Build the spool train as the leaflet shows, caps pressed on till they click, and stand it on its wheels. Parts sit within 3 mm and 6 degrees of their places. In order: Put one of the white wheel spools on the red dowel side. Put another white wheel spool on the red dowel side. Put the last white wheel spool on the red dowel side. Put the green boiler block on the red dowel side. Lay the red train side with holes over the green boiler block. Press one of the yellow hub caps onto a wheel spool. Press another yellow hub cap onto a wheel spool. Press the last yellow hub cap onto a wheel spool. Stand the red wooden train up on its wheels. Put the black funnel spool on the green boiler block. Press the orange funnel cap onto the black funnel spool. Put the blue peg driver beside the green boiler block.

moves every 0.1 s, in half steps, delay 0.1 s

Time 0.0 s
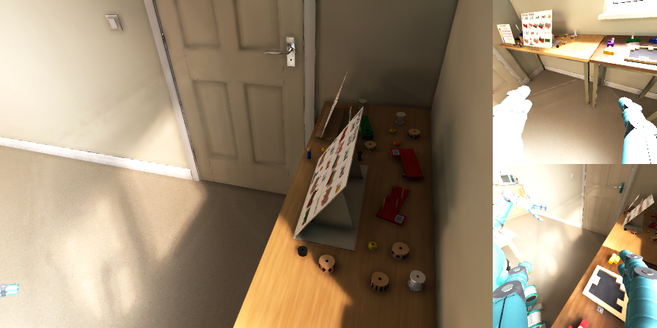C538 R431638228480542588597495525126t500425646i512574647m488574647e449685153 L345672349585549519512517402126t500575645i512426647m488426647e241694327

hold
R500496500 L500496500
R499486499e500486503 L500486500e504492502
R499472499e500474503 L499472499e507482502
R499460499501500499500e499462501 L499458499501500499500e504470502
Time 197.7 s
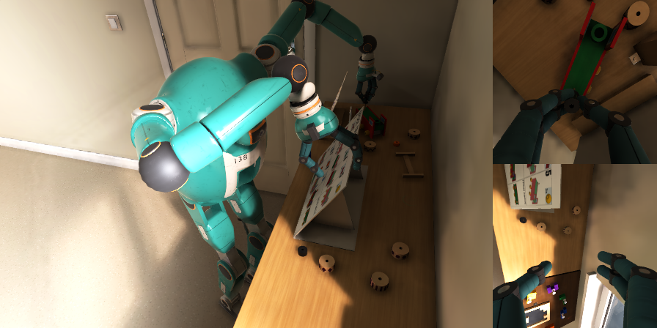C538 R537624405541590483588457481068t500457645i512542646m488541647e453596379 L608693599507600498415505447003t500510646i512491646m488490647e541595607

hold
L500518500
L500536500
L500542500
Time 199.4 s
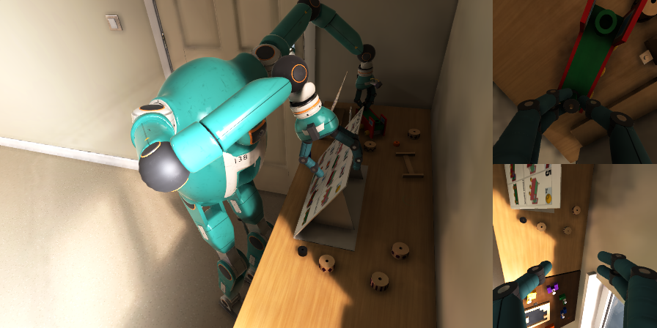C538 R538624405541590483588457481068t500457645i512542646m488541647e453596379 L608702599507600498415505448010t500513646i512487646m488486647e546597605

Li500494500m500495499
hold
hold
hold
L502476499t500504499i500496500m500496500
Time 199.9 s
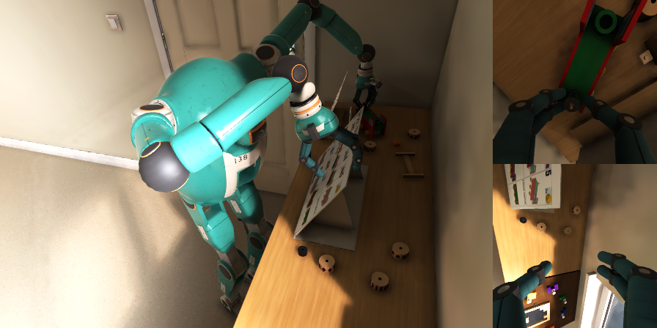C538 R538624405541590483588457481068t500457645i512542646m488541647e453596379 L608702599507600498415505448026t500522646i512479647m488479646e546597605

L504452495
L513442471503500498500
L526446441507502492500
L536462421509504488500
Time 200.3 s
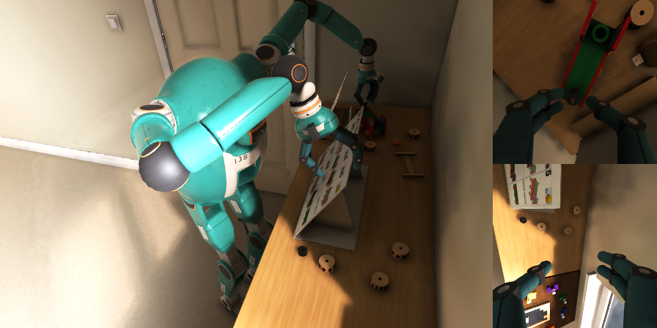C538 R537624405541590483588456481068t500457645i512542646m488541647e453596379 L609694596508600499415506448033t500526645i512475647m488475646e543595606

L542480409510504483500
L542498405506504481500
L540510406503504483500
L541522410498504494500
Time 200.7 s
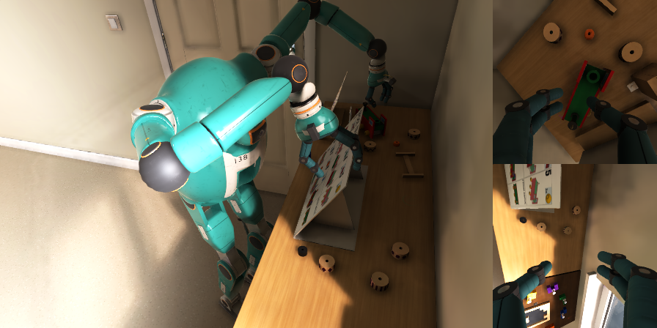C538 R538624405541590483588457481068t500457645i512542646m488541647e453596379 L618689578519598505415519451034t500526645i512475647m488475646e548595603

L542534412496504505500
L541552420495504516500
L535566432497504522500e578538420
L525574449498504521500e566542421
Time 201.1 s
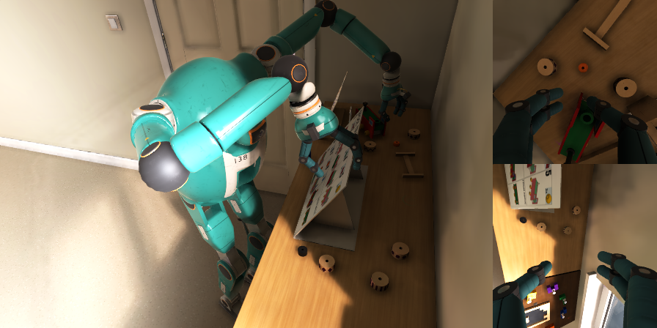C538 R537624405541590483588457481068t500457645i512542646m488541647e453596379 L627696559517599502413516453034t500526645i512475647m488475646e562601592

L518572464499502518500e552544429
L507566485499502513500
L505548494499502506500
L502526499
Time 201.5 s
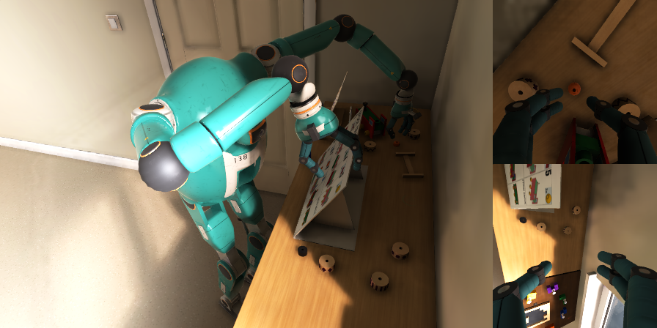C538 R538625405541590483588457481068t500457645i512542646m488541647e453596379 L631712551503600501411503455034t500526645i512475647m488475646e574610577

L499512498500500500500
L500504500
hold
hold
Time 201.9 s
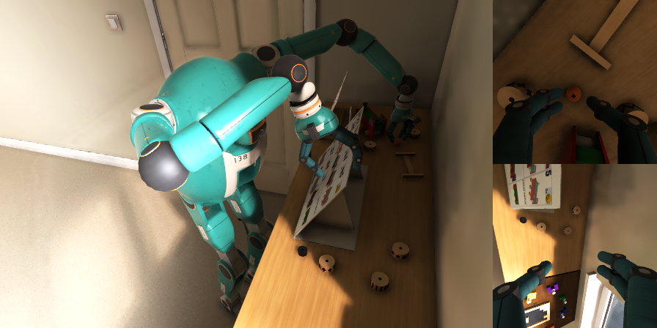C538 R537624405541590483588456481068t500457645i512542646m488541647e452596379 L631715550502600501411502455034t500526645i512475647m488475646e575613575

L500500500
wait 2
L500502500
L500506500
L500510500
L500512500
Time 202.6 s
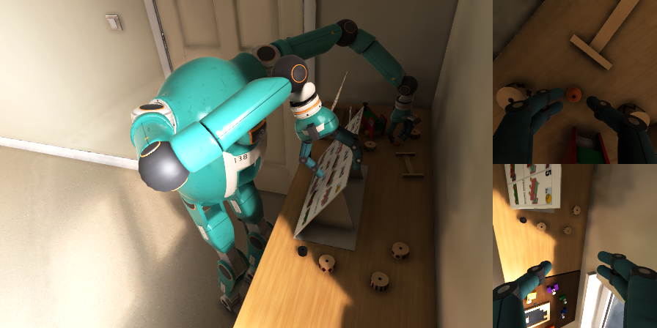C538 R537624405541590483588457481068t500457645i512542646m488541647e452596379 L631716550502600501411502455034t500526645i512475647m488475646e575613575

L500512500
L500512503502500499500
L500510503
L500510500
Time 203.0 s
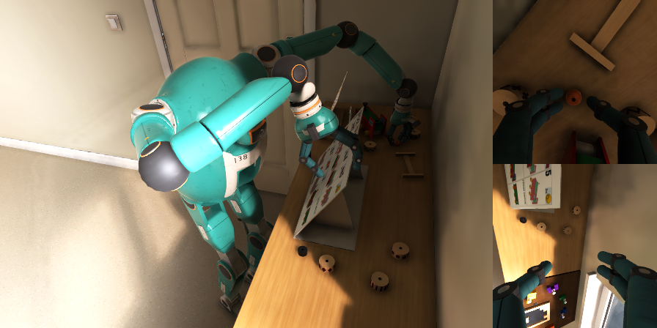C538 R538624405541590483588457481068t500457645i512542646m488541647e452596379 L631719551502600501411503455034t500526645i512475647m488475646e576614574

L500510500
L499512498
L500512500
L500512500
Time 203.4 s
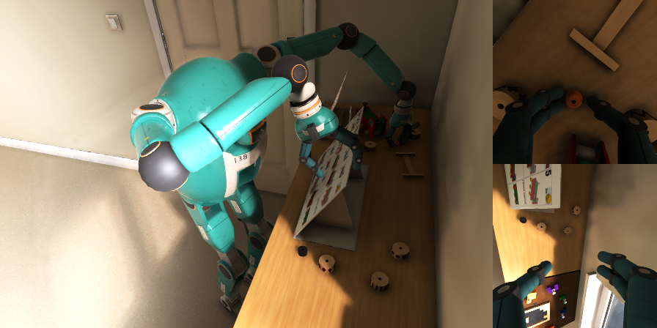C538 R538624405541590483588457481068t500457645i512542646m488541647e452596379 L631721551503600501411503455034t500526645i512475647m488475646e576616573

L500500500t500500501
hold
Lt500501501
hold
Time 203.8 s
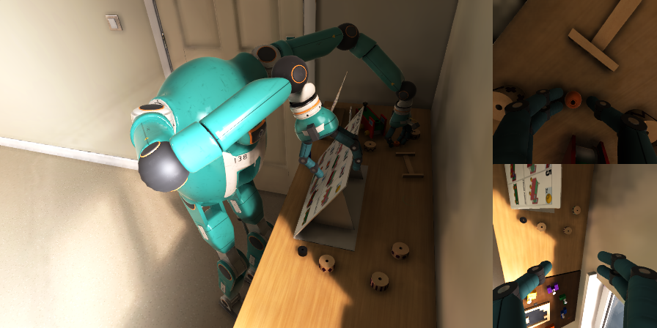C538 R538624405541590483588457481068t500457645i512542646m488541647e453596379 L631721551502600501411503455034t500526645i512475646m488475646e576616573

hold
hold
Lt500495500i500505500m500504500
hold
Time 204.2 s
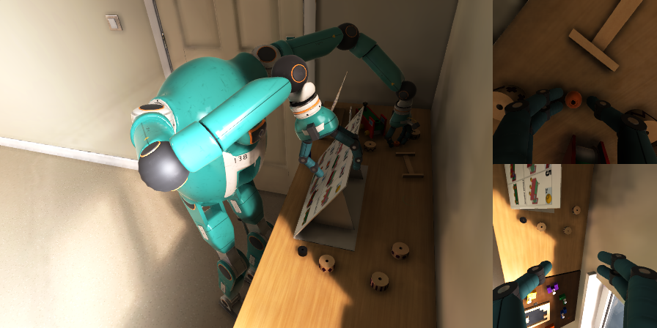C538 R537624405541590483588456481068t500457645i512542646m488541647e453596379 L631721551502600501411503455034t500526646i512475646m488475646e576616573

Lt500495500i500505500m500504500
L501500502t500495500i500505500m500504500
Lt500495500i500505500m500504500
Lt500494500i500505500m500504500
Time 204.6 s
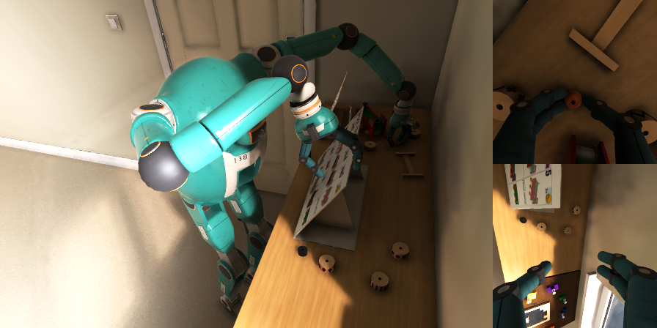C538 R537624405541590483588457481068t500457645i512542646m488541647e452596379 L631721551502600501411503455023t500520646i512481647m488480646e576616573

Lt500495500i500505500m500504500
Lt500499500i500500499m500504500
Lt500500499i500500499m500505500
Lt500493497i500505498m500503499
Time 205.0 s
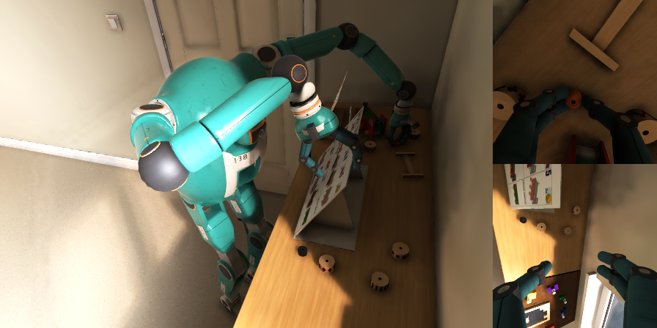C538 R537624405541590483588456481068t500457645i512542646m488541647e452596379 L631721551503600501411503455018t500518646i512483647m488483647e576616574

Lt500487495i500510497m500506497
Lt500486495m500506497
Lt500488496
Lm500507497
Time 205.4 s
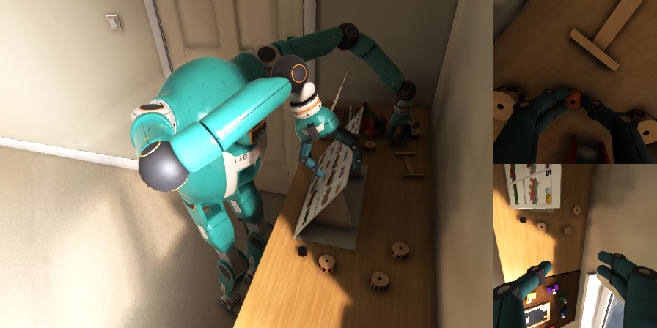C538 R537624405541590483588457481068t500457645i512542646m488541647e452596379 L631721551503600501411503455015t500516645i512483646m488484646e576616573

Li500510497m500508497
hold
hold
L502478503t500488495
L507454512i500511496
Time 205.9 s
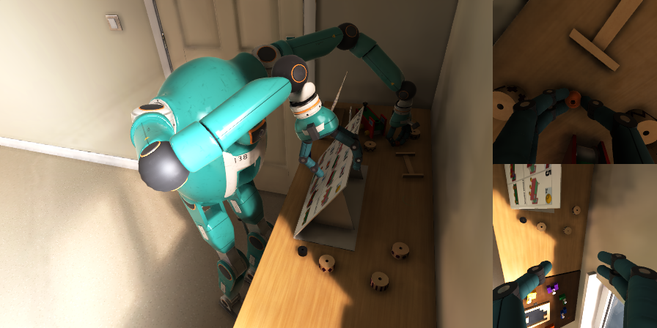C538 R537624405541590483588457481068t500457645i512542646m488541647e452596379 L631721551503600501411503455015t500516645i512484646m488484646e576616574

L520444540501498492500m500509497
L528448569503496483500t500487495
L530452585502496476500
L529454590503498473500i500512496
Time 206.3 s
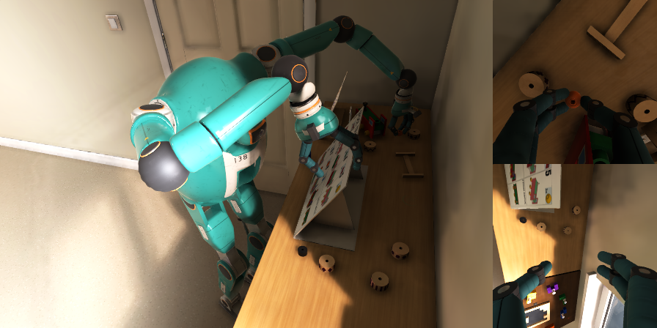C538 R537624405541590483588456481068t500457645i512542646m488541647e452596379 L635710559509600503412509454015t500516645i512484646m488484646e572610580

L517458594505496476500m500510497
L500458594507496485500t500486495
L477458587503496498500t500486494
L455458578502496509500i500513495
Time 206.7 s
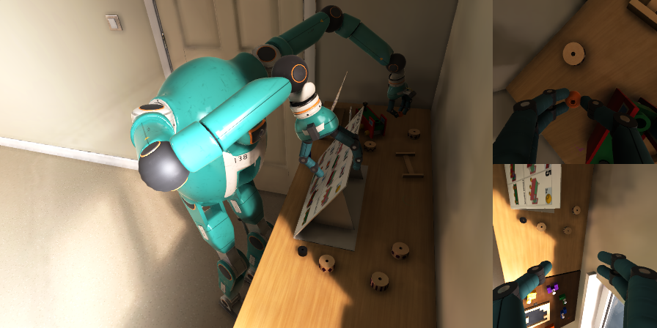C538 R538624405541590483588457481068t500457645i512542646m488541647e452596379 L638701579524597506416524452015t500516645i512484646m488484646e564603591

L434462566497496520500m500510496
L419466552495494526500
L417472539493496525500
L424476529494498519500e454484532
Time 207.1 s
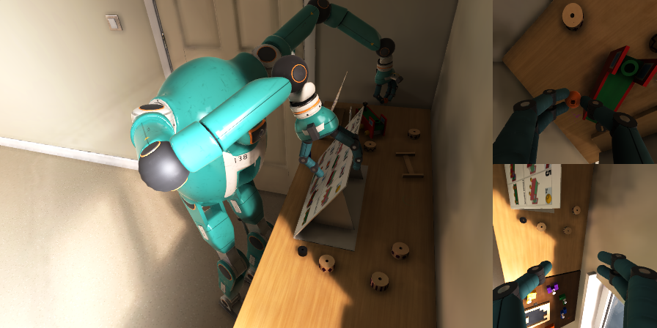C538 R537624405541590483588457481068t500457645i512542646m488541647e452596379 L625692594513599505415513449015t500515645i512484646m488484646e553597599

L437482522495498514500
L452488513
L472496509
L490496503500498503500
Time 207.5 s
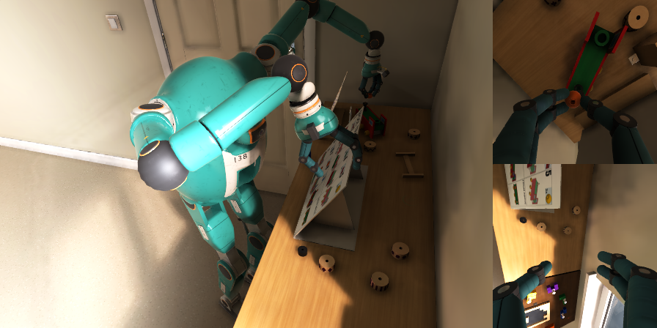C538 R537624405541590483588457481068t500457645i512542646m488541647e452596379 L610688599503600502415503448014t500515645i512484646m488484646e544594605

hold
L500500500
hold
hold
hold
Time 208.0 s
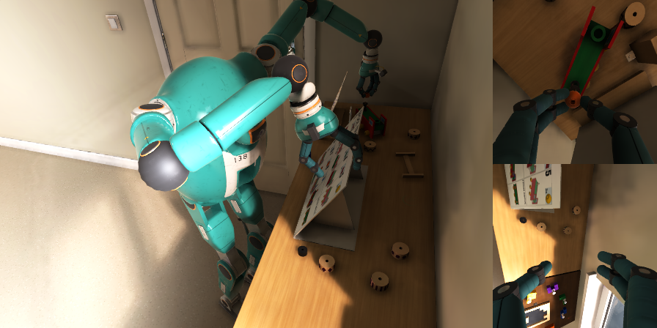C538 R538624405541590483588457481068t500457645i512542646m488541647e452596379 L609688599502600502415502447014t500515645i512484646m488484646e543593606

L500502500
L498506501
L498510501
L499512498
L499510498
